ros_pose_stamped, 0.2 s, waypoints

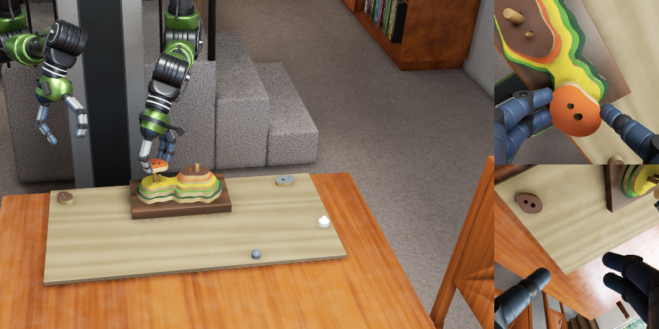R 419 -97 206, 55 20 -81, 19 92 35, 53, tips 0 -35 146, 12 34 147, -12 34 147. L 456 117 133, -1 -1 -100, 79 -61 0, 46, tips 0 32 145, 12 -31 147, -12 -32 146. Camera 1977 28 1096, -83 17 -54, 18 98 4
right_pose: {position: {x: 0.4188, y: -0.0971, z: 0.2063}, orientation: {x: 0.145, y: 0.941, z: 0.146, w: 0.268}}
right_gripper: {position: 0.0527}
right_thumb: {thumb_x: 0.0000, thumb_y: -0.0354, thumb_z: 0.1456}
right_index: {index_x: 0.0115, index_y: 0.0342, index_z: 0.1470}
right_middle: {middle_x: -0.0115, middle_y: 0.0344, middle_z: 0.1467}
left_pose: {position: {x: 0.4560, y: 0.1173, z: 0.1332}, orientation: {x: 0.898, y: 0.440, z: -0.004, w: 0.002}}
left_gripper: {position: 0.0459}
left_thumb: {thumb_x: 0.0000, thumb_y: 0.0316, thumb_z: 0.1450}
left_index: {index_x: 0.0115, index_y: -0.0312, index_z: 0.1465}
left_middle: {middle_x: -0.0115, middle_y: -0.0317, middle_z: 0.1463}

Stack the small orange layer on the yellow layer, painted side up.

right_pose: {position: {x: 0.4190, y: -0.0970, z: 0.2062}, orientation: {x: 0.145, y: 0.941, z: 0.146, w: 0.268}}
right_gripper: {position: 0.0525}
right_thumb: {thumb_x: 0.0000, thumb_y: -0.0357, thumb_z: 0.1456}
right_index: {index_x: 0.0115, index_y: 0.0341, index_z: 0.1470}
right_middle: {middle_x: -0.0115, middle_y: 0.0338, middle_z: 0.1470}
left_pose: {position: {x: 0.4564, y: 0.1189, z: 0.1270}, orientation: {x: 0.896, y: 0.444, z: -0.008, w: -0.004}}
left_gripper: {position: 0.0310}
left_thumb: {thumb_x: 0.0000, thumb_y: 0.0188, thumb_z: 0.1420}
left_index: {index_x: 0.0115, index_y: -0.0205, index_z: 0.1446}
left_middle: {middle_x: -0.0115, middle_y: -0.0208, middle_z: 0.1443}
